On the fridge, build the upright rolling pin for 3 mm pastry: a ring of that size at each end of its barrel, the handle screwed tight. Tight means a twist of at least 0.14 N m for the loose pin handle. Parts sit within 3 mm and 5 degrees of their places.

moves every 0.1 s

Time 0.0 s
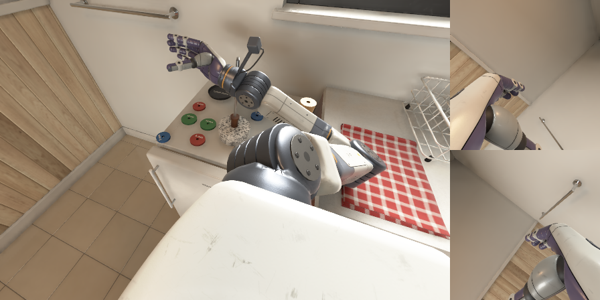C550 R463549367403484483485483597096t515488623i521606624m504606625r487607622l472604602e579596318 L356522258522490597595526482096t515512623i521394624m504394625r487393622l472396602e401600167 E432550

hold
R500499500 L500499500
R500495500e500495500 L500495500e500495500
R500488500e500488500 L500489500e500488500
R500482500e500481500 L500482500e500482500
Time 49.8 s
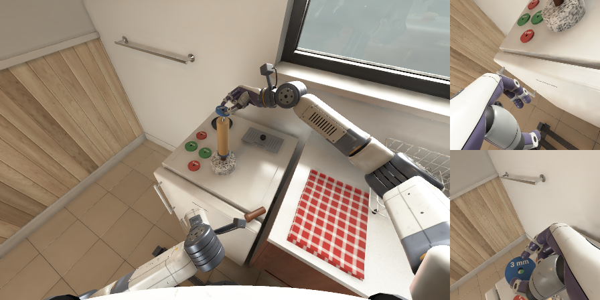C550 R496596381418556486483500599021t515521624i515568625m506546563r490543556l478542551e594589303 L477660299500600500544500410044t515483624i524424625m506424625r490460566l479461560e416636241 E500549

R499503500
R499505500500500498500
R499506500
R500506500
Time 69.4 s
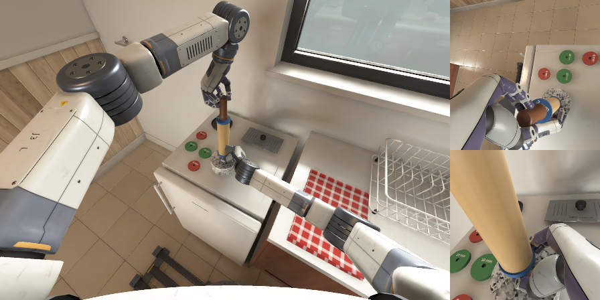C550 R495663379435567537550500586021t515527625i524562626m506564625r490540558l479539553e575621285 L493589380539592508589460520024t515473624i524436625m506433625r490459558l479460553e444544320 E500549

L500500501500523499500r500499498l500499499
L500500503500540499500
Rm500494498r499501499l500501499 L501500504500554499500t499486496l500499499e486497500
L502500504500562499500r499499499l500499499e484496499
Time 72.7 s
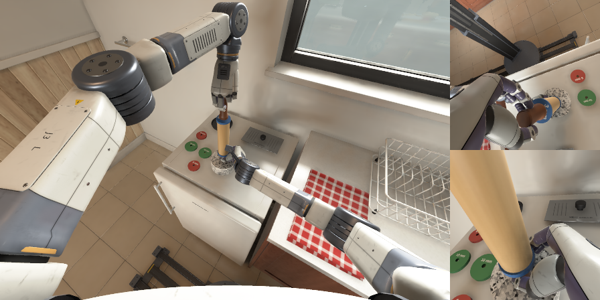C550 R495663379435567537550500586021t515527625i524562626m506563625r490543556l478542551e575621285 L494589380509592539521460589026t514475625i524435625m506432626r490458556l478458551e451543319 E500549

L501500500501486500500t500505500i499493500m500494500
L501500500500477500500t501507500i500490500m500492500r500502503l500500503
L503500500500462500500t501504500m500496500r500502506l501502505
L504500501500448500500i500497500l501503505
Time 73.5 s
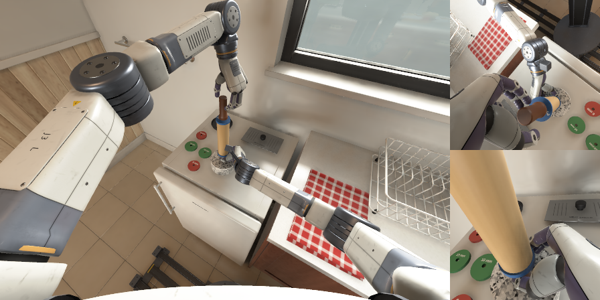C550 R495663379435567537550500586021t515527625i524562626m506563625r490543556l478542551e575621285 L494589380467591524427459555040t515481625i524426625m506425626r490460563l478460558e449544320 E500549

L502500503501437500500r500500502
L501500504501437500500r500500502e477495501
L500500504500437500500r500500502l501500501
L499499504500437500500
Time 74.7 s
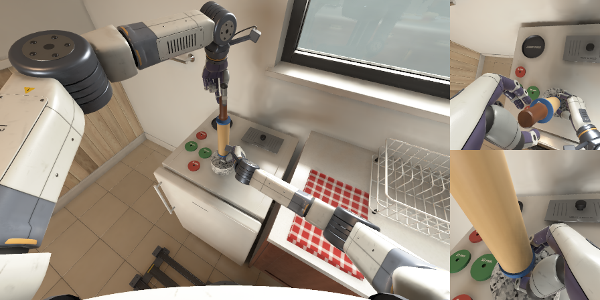C550 R495663379435567537550500586021t514527624i524562626m506564625r490543556l478542551e575621285 L494589380510591460522459411040t515481625i524426625m506425626r490460566l479461560e435536318 E500549

L498500498500437501500
L498500498500438501500
L499500497500438500500e516499501
L499500497500438500500
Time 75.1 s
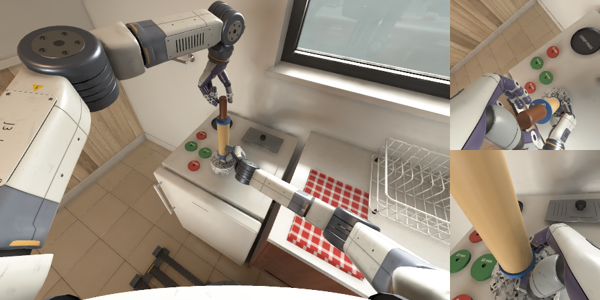C550 R495663379435567537550500586021t514527624i524562626m506564625r490543556l478542551e575621285 L493589380536591481581459458040t515481625i524426625m506425626r490460566l479461560e439535319 E500549

L500500497500447501500
L500500497500459500500
L501500498500477500500
L500500500
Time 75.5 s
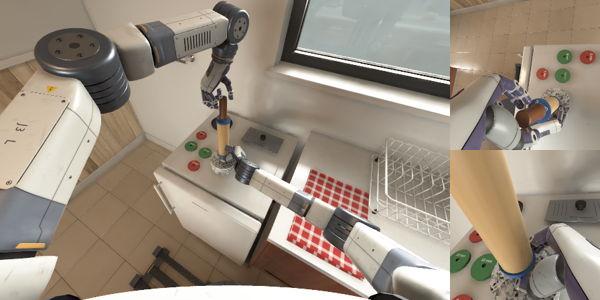C550 R495663379435567537550500586021t514527624i524562626m506564625r490543556l478542551e575621285 L493589380540591508590459517040t515481625i524426625m506425626r490460566l479461560e443536319 E500549

L500500500
hold
hold
Lt500487500i500512500m500512500
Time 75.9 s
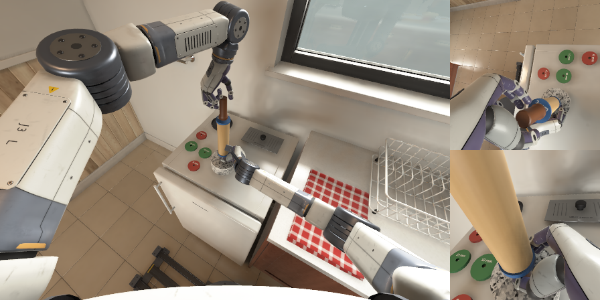C550 R495663379435567537550500586021t514527624i524562626m506564625r490543556l478542551e575621285 L494589380539591509589459520040t515480625i524426625m506425626r490460566l479461560e444536319 E500549

hold
L500500499t500488500i500512500m500512500
Lt501497498i500499499m500501498l500500499
Lt501491497i499499499m500503497r500500497l500500497
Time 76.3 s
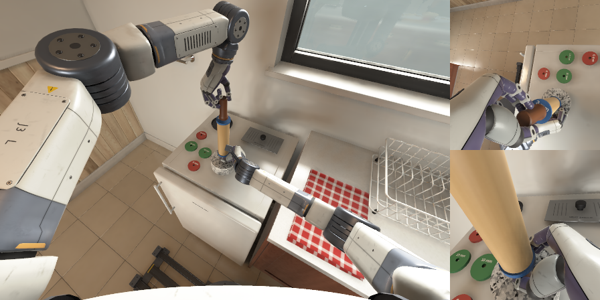C550 R495663379435567537550500586021t514527624i524562626m506564625r490543556l478542551e575621285 L493588380539591509589460520025t515474625i524436626m506433627r490460566l479461560e443536319 E500549

Lt501490497
Lt501489498i499505499m500508498r500500497
Lt500491498r500500497l501499498
Ll501499498
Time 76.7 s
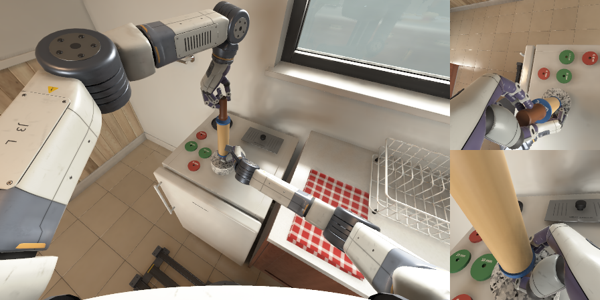C550 R495663379435567537550500586021t514527624i524562626m506564625r490543556l478542551e575621285 L493589380539592509589460520024t515472624i523435625m506432626r490460562l479460556e443536319 E500549

Lt500490497i500504499r500500497l501499498
Rt502516496i498492497m500494498 Lr500499497l500500498
hold
L500500501500505500500i499503499r500499497l500500498
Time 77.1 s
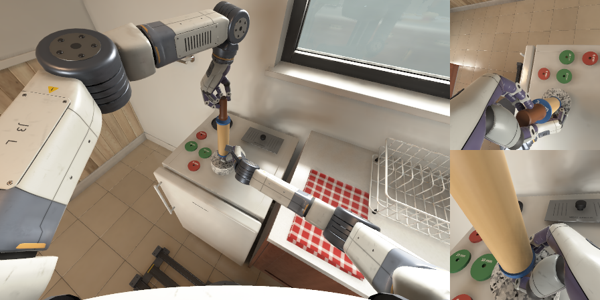C550 R495663379435567537550500586021t515527624i523562625m506564625r490543556l478542551e575621285 L493589379539592509589460520024t515473624i524436625m506432626r490459559l479460554e444536319 E500549

L500500501500514500500e496496499
L501500502500530499500
L501500503500547499500t500487497i499504499m500508497r500499499l500499498
L501500504500558499500t500486497m500509497e485498500
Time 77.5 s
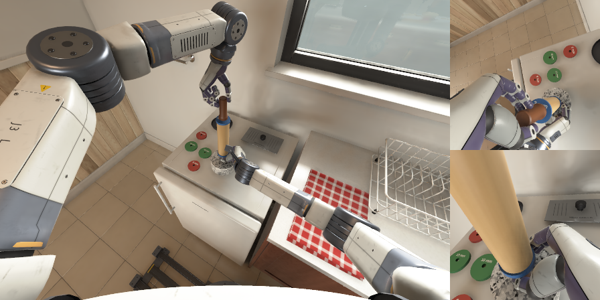C550 R495663379436567537550500586021t515527624i523562625m506563625r490543556l478542551e575621285 L494589380539592490589460477024t516473624i524435625m506432626r490458557l478459552e441535319 E500549

L501500504500563499500t500485496i499505499r500499499e485497500
L502500503500563499500t499487496i500504499m500508497r500499499
L504500502500564499500t499486496i500505499m500509497
L504500502500564499500
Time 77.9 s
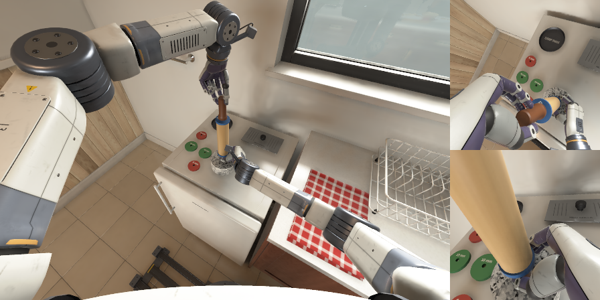C550 R495663379436567538550500586021t515527625i523562625m506563625r490543556l478542551e575621285 L494589380522591465549459423023t516472624i524436625m505432626r490457556l478459551e436536318 E500549

Rt501515497i499493498m500496499 L504500501500564500500e494506501
Rt501512498i500494499m500497499 L504500500500564500500i499504499e497507501
L504500498499564499500e501508502
Rt500512497i499494498 L504500498499564499500
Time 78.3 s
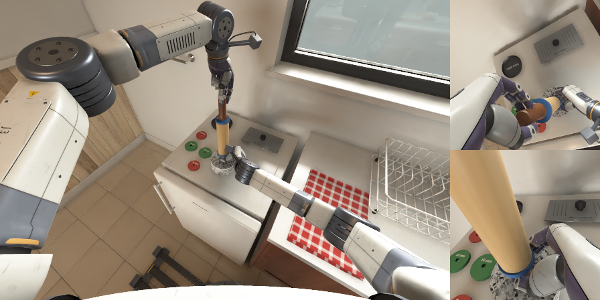C550 R495663379436567538550500586021t516526625i524562626m507563625r490543556l478542551e575621285 L494589380483591462463459416023t516472624i524436625m505432626r490457556l478459551e435539319 E500549

L503500498499564499500t498487497
Rt500514496i499493497m500496498 L502500497499564500500t498489497i499503499m501508497
Rt500515496 L502500496499564500500t498490497i499502499e517508501
L502500495500564500500e518505501
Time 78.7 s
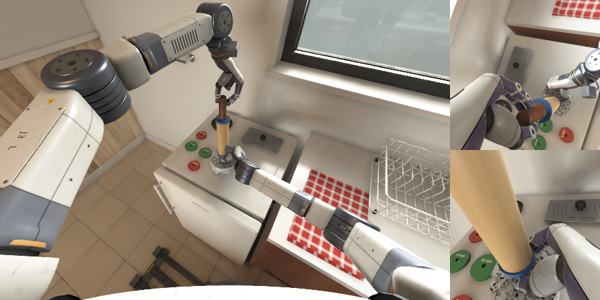C550 R495663379436567537550500586021t516527625i524562625m507563625r490543556l478542551e575621285 L494589380461591488412459474024t515472624i524436625m506432626r490457556l478459551e439543320 E500549

Rt500516496i499492498m500495499 L500500495500564500500t498488497i499503499m500509497e519503501
L499500495500564500500t498486497i499504500e521502501
L498500496499564501500t498486496i499504499
Rm499495498 L498500497500564501500t499486496m500510497
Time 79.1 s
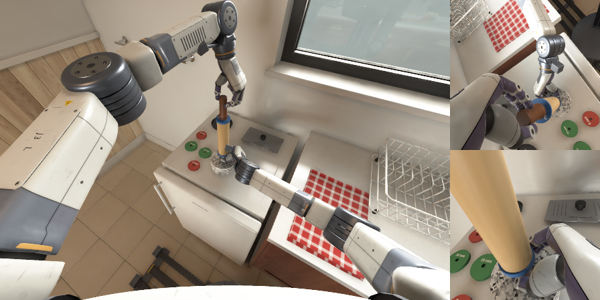C550 R495663379436567538550500586021t516527625i524562626m507564625r490543556l478542551e575621285 L494589379466591522423460550023t515472624i524436625m506431626r490457556l478459551e446544320 E500549

L497500498500564501500
L496500498500564500500
L496500498500564501500e507496499
L497500499500559501500e503494498
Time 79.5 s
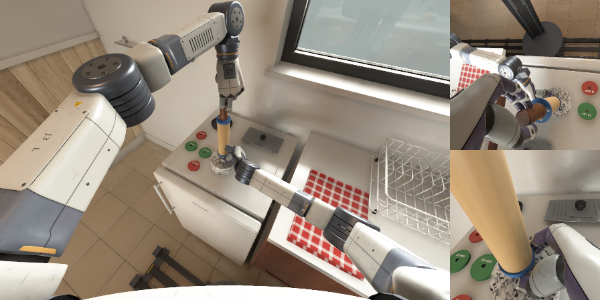C550 R495663379436567537550500586021t516527625i524562626m506563625r490543556l478542551e575621285 L494589379495592540489460591023t515472624i524436625m506431626r490457556l478459551e450545320 E500549

L497500500500548501500
L498500501500532500500
L499500501500516500500t499491498i500502500m501509497
L500500501
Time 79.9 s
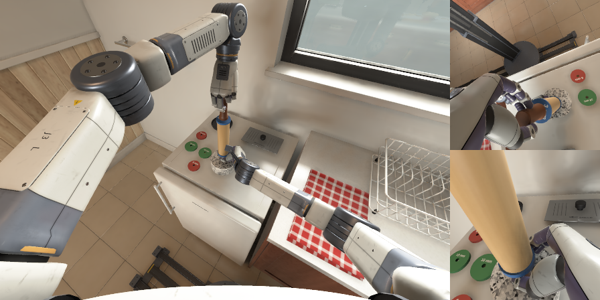C550 R495663379435567537550500586021t515527625i524562625m506563625r490543556l478542551e575621285 L494589379511592538524460589024t515472624i524435625m506431626r490457556l478459551e450544319 E500549

L501500500501500501500
L501500500t499488497i499503499
Rt499516495 Lt499487496i499504499m500510496
Lt499489497i499503499m500508497
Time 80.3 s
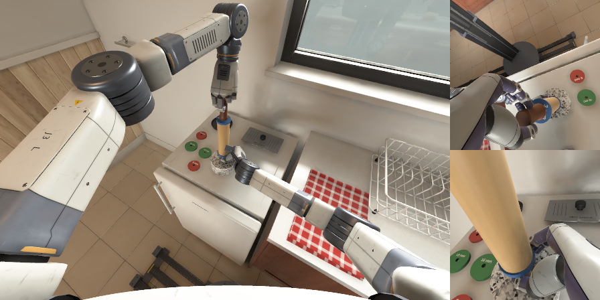C550 R495663379435567537550500586021t515527625i524562626m506563625r490543556l478542551e575621285 L494589379510592539524460589023t514472624i524436625m506431626r490457556l478459551e450543319 E500549

Lt500497499i500501500m500503499
L500500500501498500500t500501500i500499500m500499500
L501500500501495500500t500503500i500496500m500497500
L501500500500492500500t500505500i500494500m500495500
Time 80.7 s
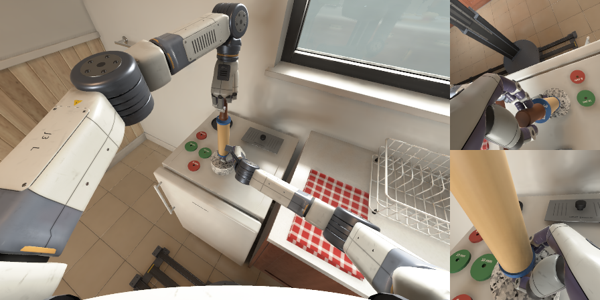C550 R495663379435567537550500586021t515527624i524562625m506564625r490543556l478542551e575621285 L494589379508592539520460589028t514474624i524433625m506429626r490457556l478459551e450543319 E500549

L502500500500486500500t500508500i500490500m500492500r500500503l500500503
L502500500500477500500t500506500i500493500m500496500r500501504l500501503
L503500500501462500500i500497500m500499500r500502507l501502506
L503500501500448500500m500502500r500501504l500501503e498501499
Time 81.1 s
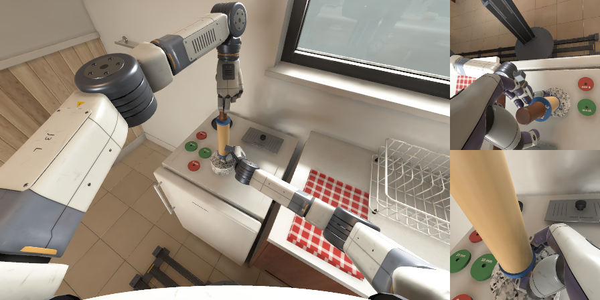C550 R495663379435567537550500586021t514527624i524562625m506564625r490543556l478542551e575621285 L494589379492591540484459590041t514481624i524426625m506424626r490459561l478460555e451544319 E500549

L503500502500440500500t501500500r499499503
L503500503500437500500r500500502l500500502
L503500503500437500500r500500502e486500501
L502500503501437500500
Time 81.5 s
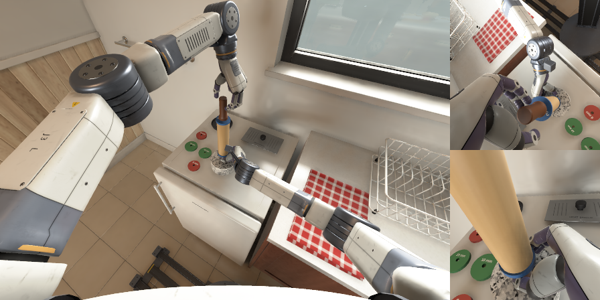C550 R495663379435567537550500586021t514527624i524562625m506564625r490543556l478542551e575621285 L494589380465591520422459548040t515481624i524426625m506426626r490459564l478460558e449545320 E500549

L501500503501437500500r500501501l501500502
L501500503501437500500r500501501
L500500504500438500500r500501501e481495500
L500500504500437500500e481490498
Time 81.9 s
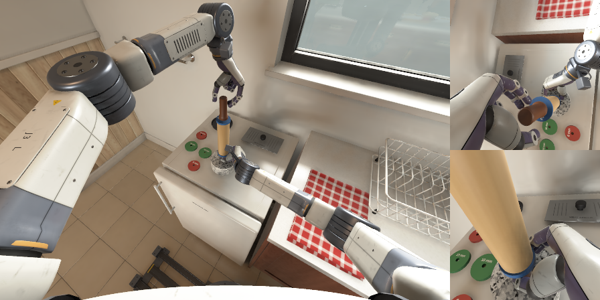C550 R495663379435567537550500586021t514527624i524562625m506564625r490543556l478542551e575621285 L494589380461591487413458472040t515481624i524426625m506426626r490460565l479460559e441544320 E500549

L499499503500437500500r500500501
L498500502500437500500
L497500502501438500500
L497500502501437500500e492489498
